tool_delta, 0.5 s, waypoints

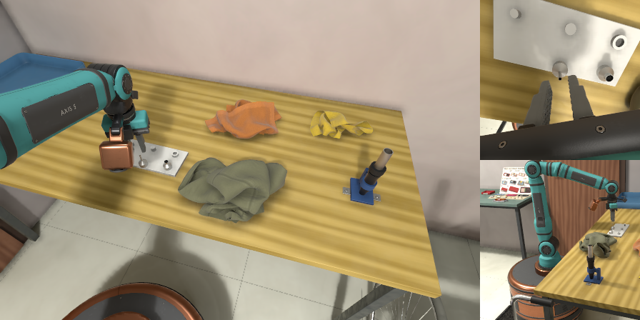R -304 569 542, 0 100 0, 98 0 19, 23. Base. Camera 653, 0 75 66, 100 -1 0

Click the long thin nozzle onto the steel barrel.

R499500542501499500500 B500500500
